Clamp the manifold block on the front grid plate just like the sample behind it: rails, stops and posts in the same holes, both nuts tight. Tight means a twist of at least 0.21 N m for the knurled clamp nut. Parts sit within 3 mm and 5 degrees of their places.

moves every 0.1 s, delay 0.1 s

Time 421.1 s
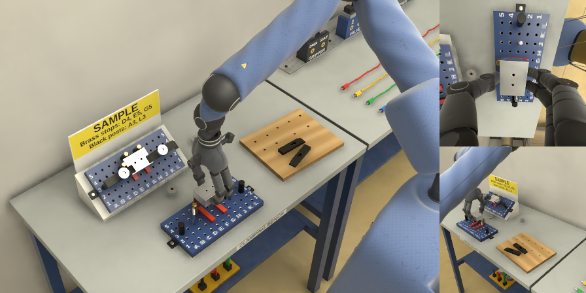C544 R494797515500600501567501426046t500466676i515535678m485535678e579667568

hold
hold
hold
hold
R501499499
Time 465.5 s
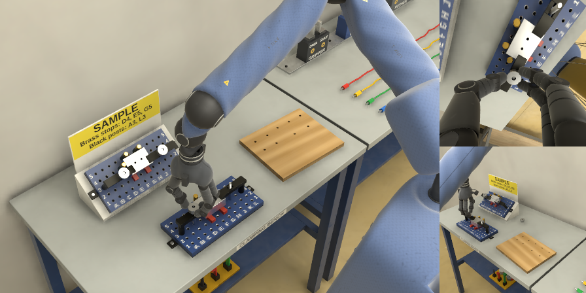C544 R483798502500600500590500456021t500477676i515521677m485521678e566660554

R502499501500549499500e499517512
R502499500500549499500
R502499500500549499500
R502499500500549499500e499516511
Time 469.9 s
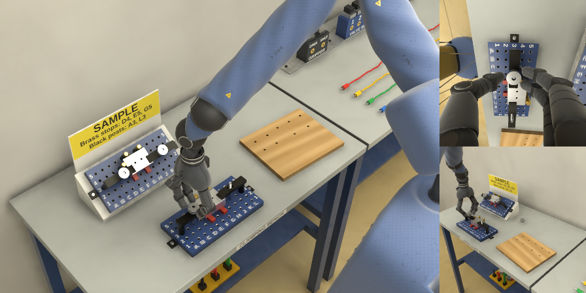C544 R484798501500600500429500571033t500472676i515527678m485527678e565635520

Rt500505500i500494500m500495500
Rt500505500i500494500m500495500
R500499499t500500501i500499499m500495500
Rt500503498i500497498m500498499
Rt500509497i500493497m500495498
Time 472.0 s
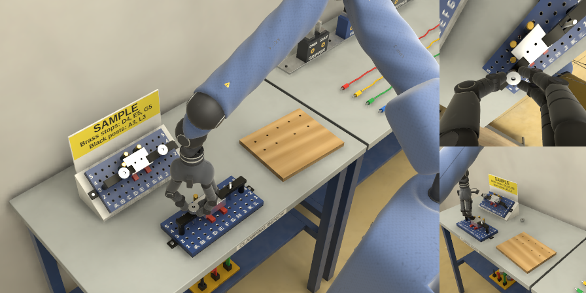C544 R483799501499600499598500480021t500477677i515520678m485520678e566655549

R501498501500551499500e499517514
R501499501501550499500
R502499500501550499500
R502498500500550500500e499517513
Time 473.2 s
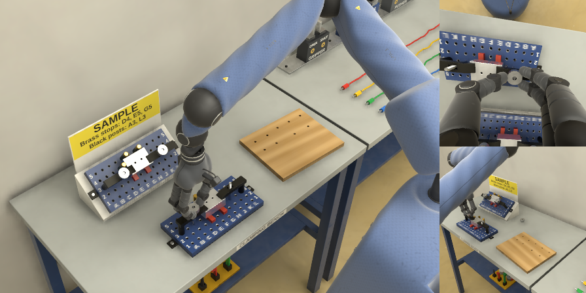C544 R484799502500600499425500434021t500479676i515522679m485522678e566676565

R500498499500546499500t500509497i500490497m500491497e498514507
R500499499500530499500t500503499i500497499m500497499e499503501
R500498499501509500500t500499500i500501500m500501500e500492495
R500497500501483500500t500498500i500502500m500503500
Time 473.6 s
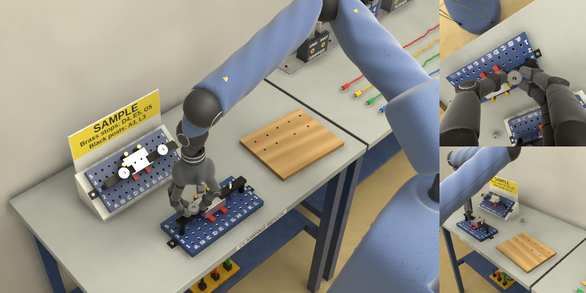C544 R484799501500600500402500481022t500478676i515523679m485522678e565680567

R499497500500461500500t500497500i500503500m500504500e502484492
R499497500500451500500t500496500i500503500m500504500
R499497498500450501500t500495500i500503499
R500499498500450500500e501486491
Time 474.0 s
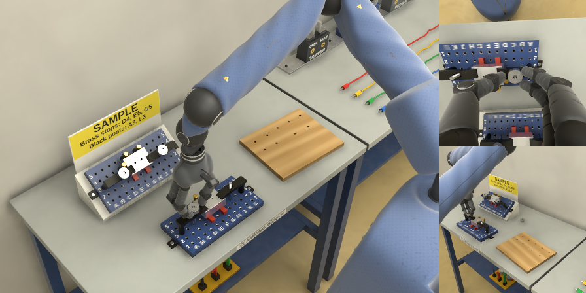C544 R484798502500600500426500433030t500474677i515527679m485526678e566674563

R499499499500450500500i500501499
R499499498500450501500e500484489
R499499498500450501500i500499500
R500499498501451501500
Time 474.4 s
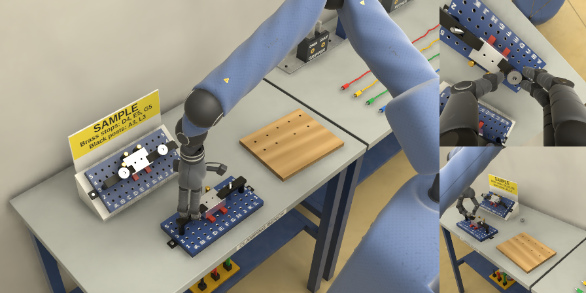C544 R483798502500600500491500400034t500471677i515528678m485527678e566667559

R499499499501451500500e500486488
R499499498500450500500
R499499498500450500500e500484486
R500499498500450501500
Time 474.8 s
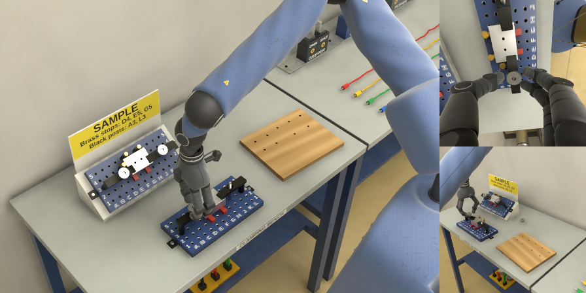C544 R483798502500600500560500420034t500471677i515528678m485527678e566661554

R499498498500451501500e501485486
R499499498500450500500
R499499498500449500500e499485483
R500499497500449501500
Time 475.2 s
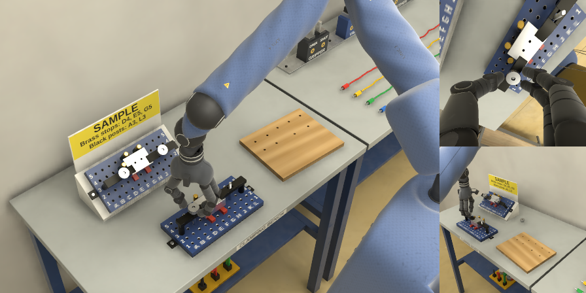C544 R483798502500600500598500482034t500471677i515528678m485527678e566653547

R500499498500449501500
R500499498500448501500e499485482
R500499498500448501500
R501499498500448500500
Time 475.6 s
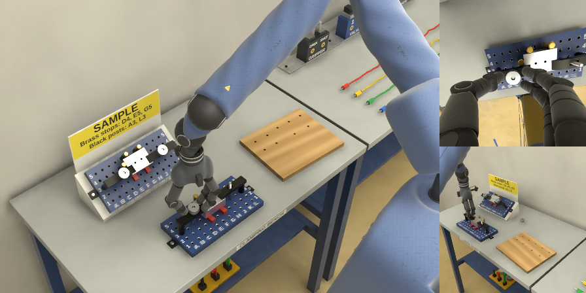C544 R483798501500600500583500555034t500471677i515528678m485527678e566647539

R501499498500448500500e499487479
R500499498500448501500
R501499499500448501500
R501499499500448500500e497488478
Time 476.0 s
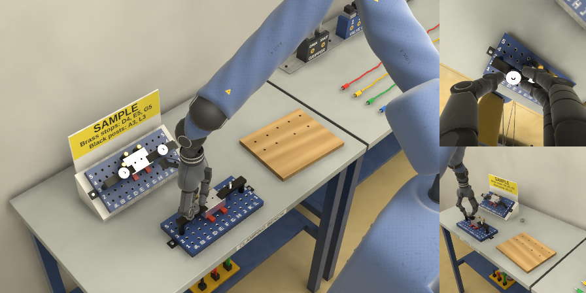C544 R483798501500600500521500598034t500471677i515528678m485527678e566640529

R501499499500448500500
R501499499500448500500
R501501499500448500500
R500501499500456501500t500505500i500495500m500495500
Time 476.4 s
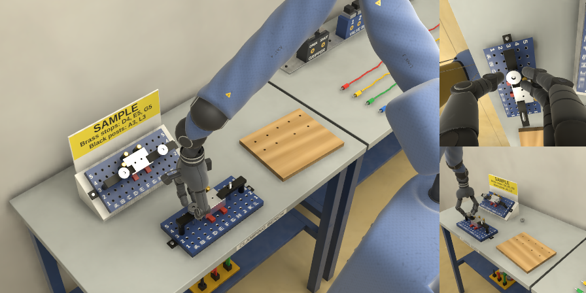C544 R484798501500600500447500585034t500471677i515528678m485527678e565635520

R500500499500477501500
Rt500505500i500495500m500495500e499504505
Rt500505500i500495500m500495500
Rt500500499i500495500m500495500
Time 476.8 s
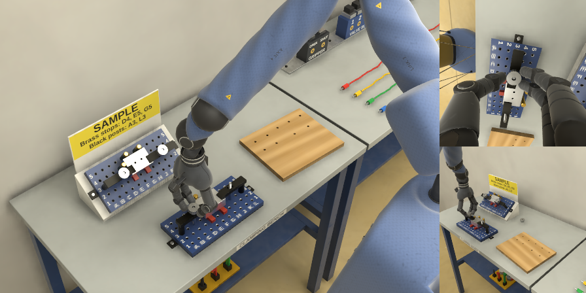C544 R484799501500600500424500565025t500476677i515523678m485523678e565633516

Rt500502500i500499500m500499500
Rt500507497i500496498m500496498
R501500499500508500500t500513496i500492497m500493497
R500499499500528500500t500515494i500489496m500490496
R500499499500545499500t500514495
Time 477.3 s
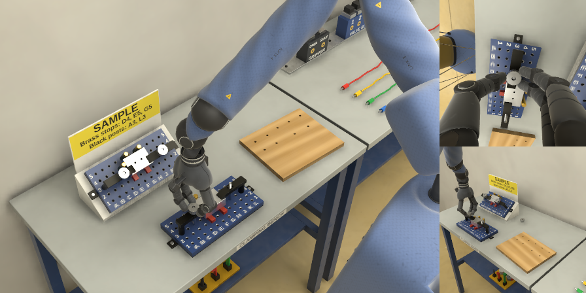C544 R484799501500600500427500569022t500477676i515521678m485521678e565634517

R499499499500551499500
R500499500500552500500e500513523
R500499499500552500500
R500498500500552500500
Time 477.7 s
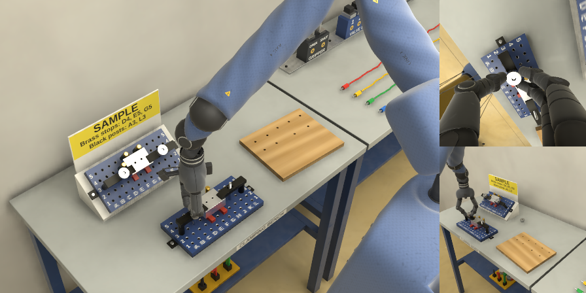C544 R483799501500600500489500599021t500477676i515521678m485520677e565639527

R500499500500552499500
R500498500500552499500e499516519
R500498500500552499500
R500499500501551500500
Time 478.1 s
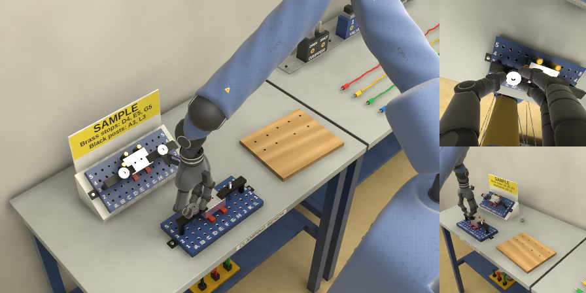C544 R483799501500600499562501579021t500477676i515520678m485520677e566645537

R500498500501552500500e499516519
R501498501500552499500
R501498501500552499500e499517517
R501498501500552499500
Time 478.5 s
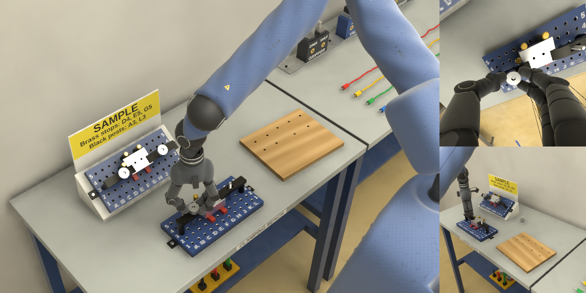C544 R483799501500600500599500514021t500477676i515520678m485520677e566652546

R501498501500552500500e499517516
R501498501500551500500
R501498500500550499500
R501498500500550499500e498517512
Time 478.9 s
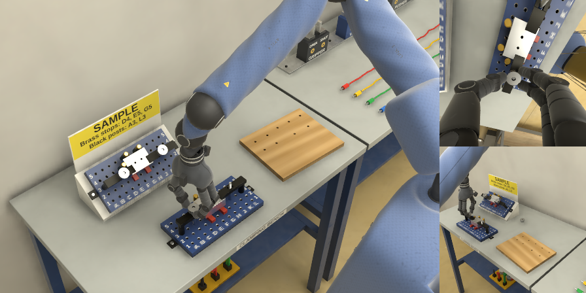C544 R483799502499600500581500442021t500477676i515520678m485521678e566659553

R501498500500549499500
R502498500501549499500
R502498500500550499500e499516511
R502498500500550500500
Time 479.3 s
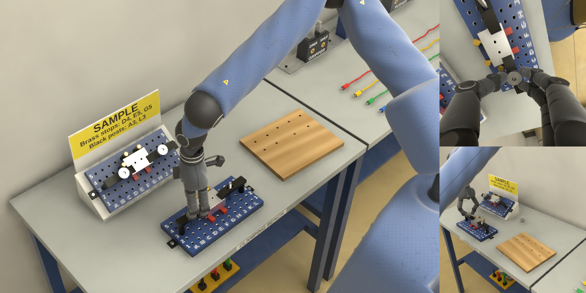C544 R483799502500600500522500402021t500478676i515521678m485521678e566667558

R502498499500550500500
R501498499500549499500e498516509
R501498499500549499500
R501498499501549499500
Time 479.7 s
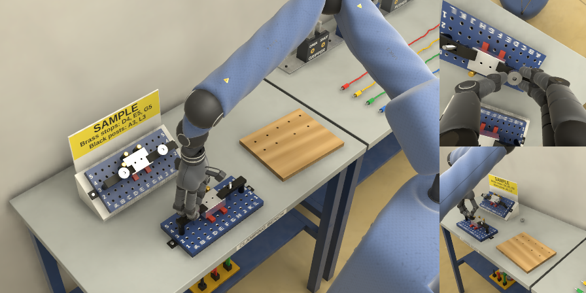C544 R483799502500600499450499413021t500479676i515522678m485522678e566673563

R500498499500549499500e498515508
R500498499500549500500t500510496
R500498500501536500500t500505499i500495499m500495499
R500498500501516500500t500499500i500501500m500501500
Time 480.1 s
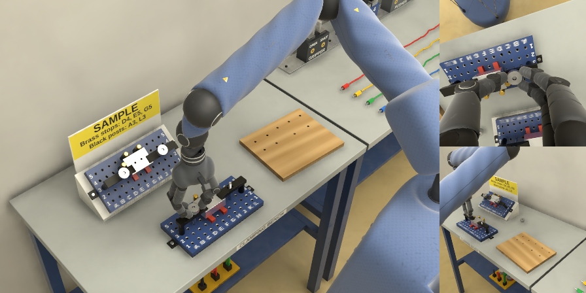C544 R484799501500600499405500468021t500479676i515522678m485522678e565680567

R500498500500490500500t500498500i500502500m500502500e501495498
R500497500500467500500t500497500i500503500m500503500
R499496500500453500500t500497500i500503500m500504500
R499498499501449500500t500496500i500502499m500504500e501485492
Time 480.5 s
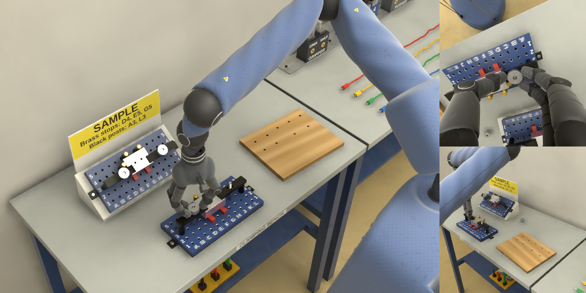C544 R484799502500600500408500461026t500476676i515526679m485524678e565679566

R499499499501450501500t500496500m500503500
R499499498500450500500e501484490
R499499498500450500500
R499498498500450500500e501483489
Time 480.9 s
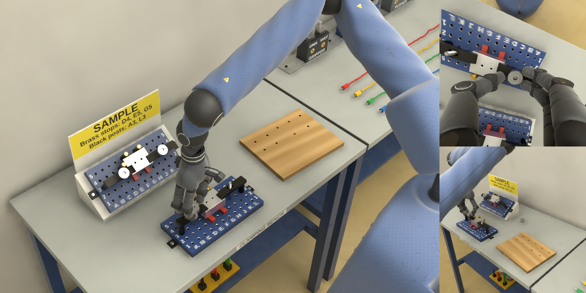C544 R484799502500600500459500409034t500472677i515528678m485528678e566672562

R499499498500451501500
R499499499500451501500
R500499499500451500500e500486489
R500498499500450500500
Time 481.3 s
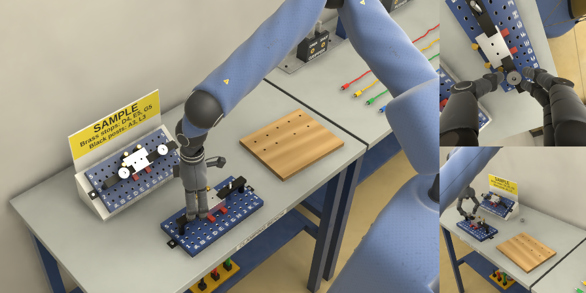C544 R483799502500600500530500405034t500471677i515528678m485528678e566665558

R499499497500450501500e500484486
R499499497500450501500
R499499497500450501500
R499499498500449501500e500485485
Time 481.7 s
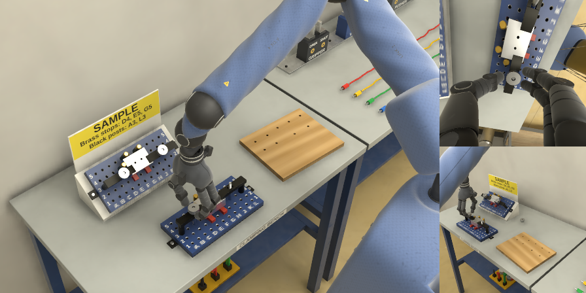C544 R483799502500600500586500450034t500471677i515528678m485528678e566658551

R500499499500449500500
R500498498501448500500
R500499498500448501500e500485483
R500499498500448501500
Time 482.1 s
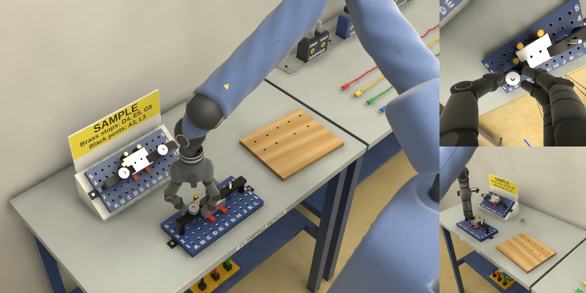C544 R483798502500600500597500523034t500471677i515528678m485528678e566651544

R500499498500448501500
R501499498500448500500
R501499498500448500500e499486480
R501499498500448500500
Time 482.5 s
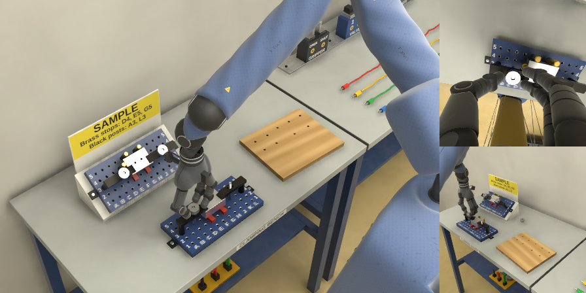C544 R483798501500600500553500585034t500471677i515528678m485528678e566644536

R501499498500448501500
R501499499500448501500e499488479
R501500500500448500500
R500500499500448500500
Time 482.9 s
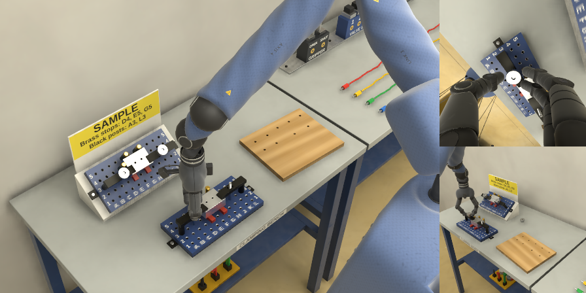C544 R484799501500600500479500598034t500471677i515528678m485528678e566638526

R500501498500452500500t500504500i500496500m500496500e496492479
R501500499500470500500t500505500m500495500
Rt500505500i500495500m500495500
R500499500t500505500i500495500m500495500
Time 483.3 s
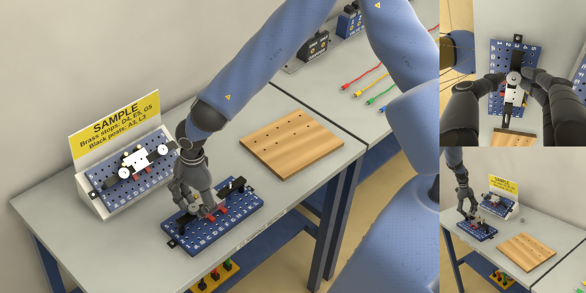C544 R484799501500600500425500566029t500474677i515526678m485525678e564634517

Rt500501500i500495500m500495500
Ri500501500m500495500
Rt500504499i500499500m500498500
R500500499500504500500t500511497i500494498m500495498
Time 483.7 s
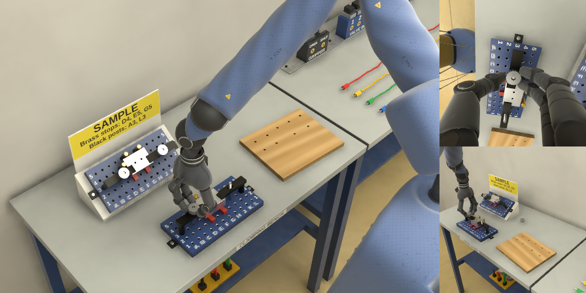C544 R484799502500600500424500565024t500475677i515523678m485521679e565634517

R500500499500521500500t500518494i500487496m500489496
R500499499500539500500t500519493i500486496m500487495e500510520
R499499499500549500500t500521491i500485495m500485494
R499499499500550500500t500523490i500483494m500483493
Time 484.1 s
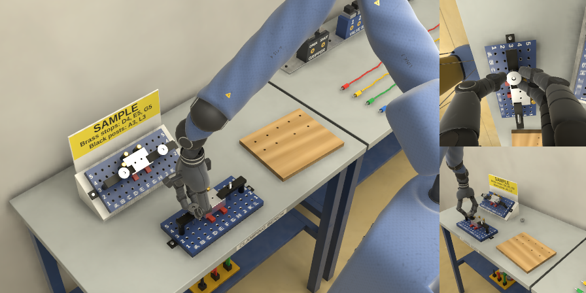C544 R484799501500600500455500589021t500477677i515521678m485520678e565636522

R500499500500550500500t500526488i500482493m500481492e500514522
R500498500500550500500t500528486i500479491m500479491
R500498500500550499500
R500498500500551499500i500480492
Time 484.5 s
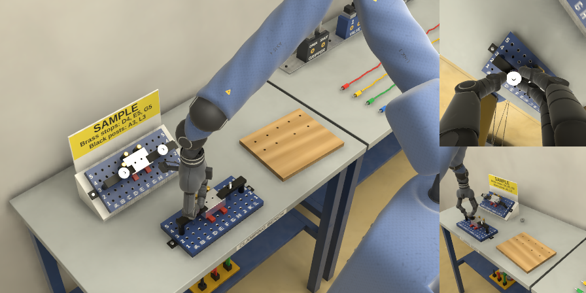C544 R483799501500600499526501596019t500478676i515520678m485519678e566641532

R500498501500550499500e499515518
R500498501501550500500
R500498501501550500500
R500498501500550500500e500517519
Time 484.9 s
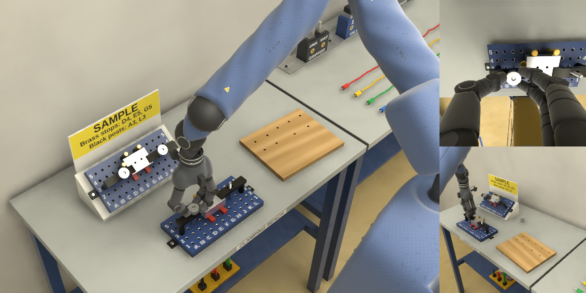C544 R483799501500600500585500553019t500478676i515520677m485519678e566648540

R501497501500550499500
R501498501500550499500
R501497501500550500500e500517517
R501497501500550500500
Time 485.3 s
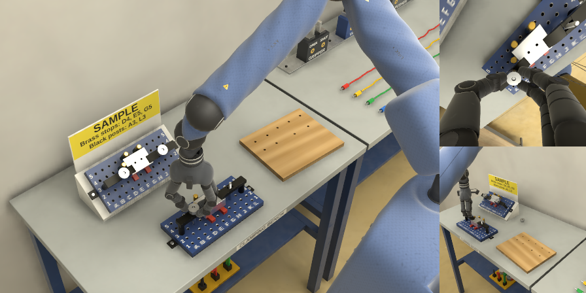C544 R483799502500600500598500482019t500478676i515520677m485519678e566655548

R502497501500550499500e499516515
R502497501500550499500
R502497501500550499500e500516513
R502497500500550500500
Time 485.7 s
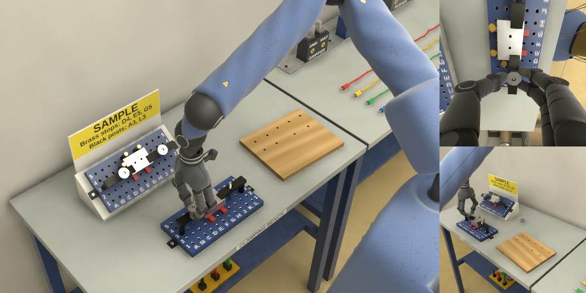C544 R483799502500600500560500420019t500478676i515520677m485520678e566662554

R502497500501550500500
R502497500500550499500e498516511
R501497500500550499500
R501497500500550500500
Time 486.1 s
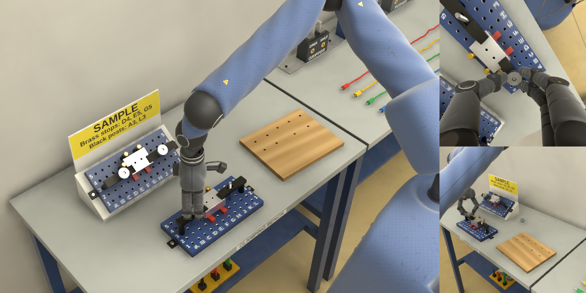C544 R483799502500600500491500400019t500479676i515521678m485521678e566669560

R501497500500550500500t500526488i500479491m500477490e500516510
R501497500500550499500
R501497500501550499500
R500497500501547499500e498513507
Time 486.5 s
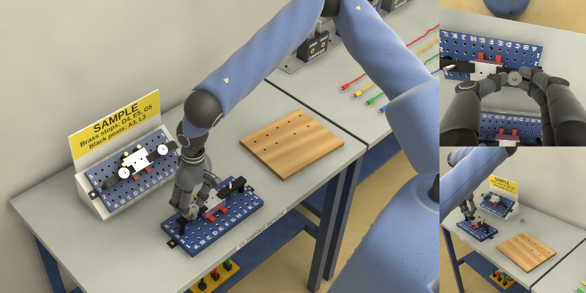C544 R484799502500600499427500432019t500480675i515521678m485522678e566676564

R500497500500530500500
R500498500500512500500
hold
hold
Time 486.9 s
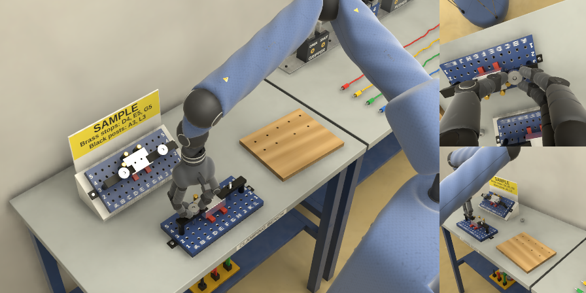C544 R484799502500600499408500462019t500480675i515522678m485520677e565680566

R500497500501515500500
R500497499501526500500e500499499
R500498500500520500500e500494496
R500497500500508500500
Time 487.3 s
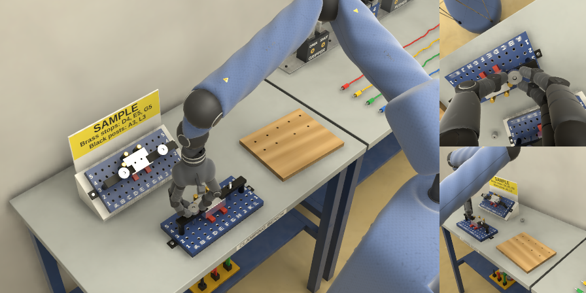C544 R484799502500600500402500482019t500479676i515522678m485520677e565680566

hold
hold
R499497500500515500500
R499497499500527499500
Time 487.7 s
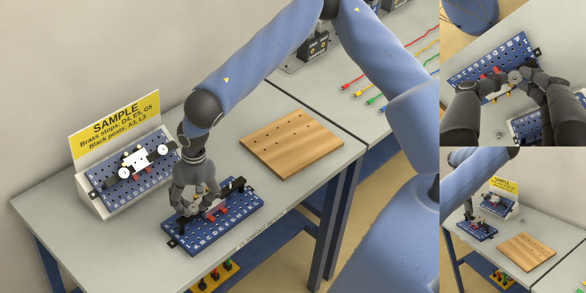C544 R484799502500600499401500487019t500479676i515522678m485519677e566678566

R500498500501521499500i500477491m500479492
hold
hold
R499498500500502500500
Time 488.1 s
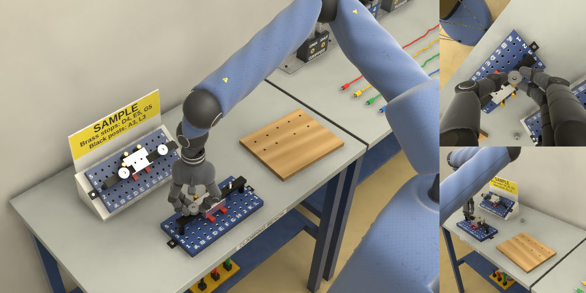C544 R484799501500600500400500509019t500479676i515522678m485519677e565681567

Rt500519492i500483493m500484494
R499498500500503500500t500507498i500494498m500495498
R499497500501500500500t500499500i500501500m500501500
R500497501501485500500t500498500i500502500m500502500e501493497
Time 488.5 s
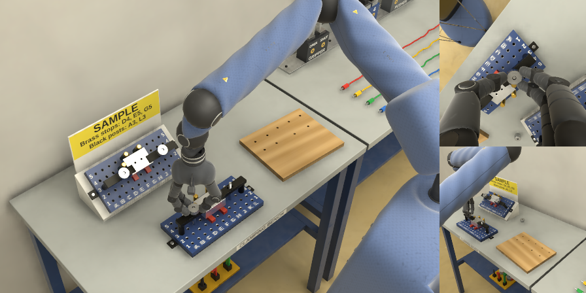C544 R484799501500600499400500510021t500478676i515522678m485520678e565681567

R500496501500468500500t500498499i500503500m500503500
R500496500500459500500t500497500i500503500m500504500e502486494
R500498499500456501500t500496500i500503499m500505500e502486493
R499498498500456501500m500504500
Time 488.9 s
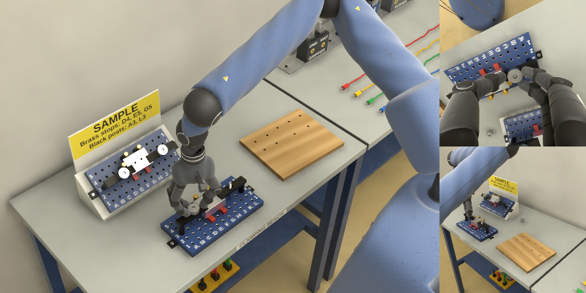C544 R484798502500600500407500464028t500475676i515527678m485524678e566677565

R499499498500457500500t500497500
R499499498500457500500i500500501e500487491
R499499499501457500500i500499500m500501500
R499500499501457501500i500499500
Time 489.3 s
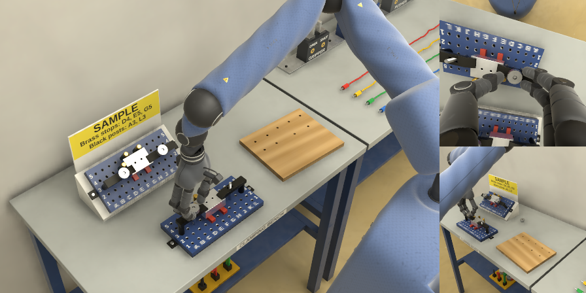C544 R483798502500600500447500415034t500471676i515528678m485527678e566671562

R500501499500460501500t500503500i500496500m500497500e501490493
R500501499500476500500t500504500i500495500m500496500
Rm500496500
Rt500504500i500495500m500496500
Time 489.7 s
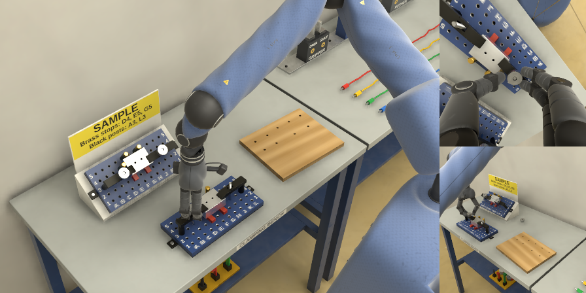C544 R483799502500600500490500401028t500474676i515525678m485525678e566666558

Rt500504500i500499500m500501500
Ri500501500
Rt500499500i500498499m500499499
R500499499500504500500t500505498i500493498m500493498
R500499499500521500500t500514494i500486495m500486496
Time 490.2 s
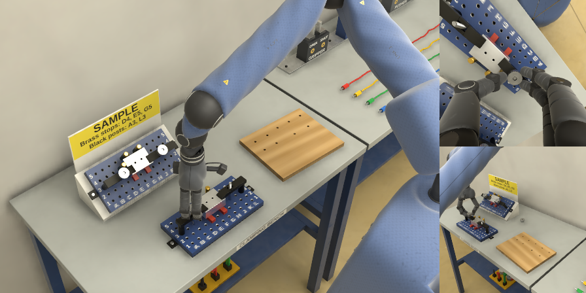C544 R483799502500600500489500401025t500477676i515524678m485525678e566666558

R501499499500539500500t500524489i500479492m500479493
R500499499500548500500t500525489i500478492m500478492e499516511
R500498499500549500500m500477492
R500498499500534500500
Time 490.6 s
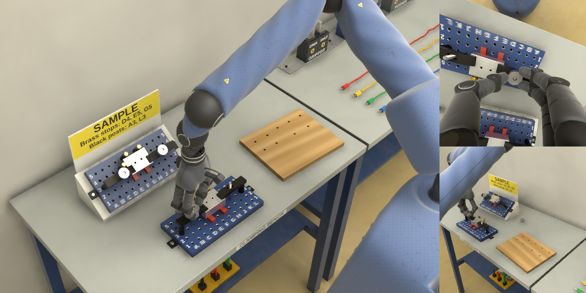C544 R484799502500600500439500421019t500480675i515520677m485523678e566671562

R498499501500515500500i500482493m500477491
Ri500484493m500475490
hold
Rt500520491i500487495m500479492
R497498502t500509497i500494498m500491497
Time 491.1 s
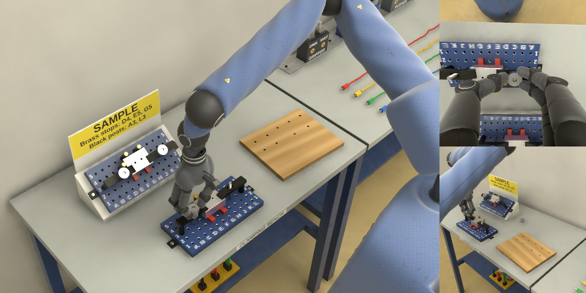C544 R484799501500600499424500435018t500480675i515518677m485524678e566674564

Rt500499500i500501500m500501500
Rt500498500i500502500m500502500
Rt500497500i500503500m500502500
Rt500497500i500504500m500503500
Rt500497500i500501499m500502500
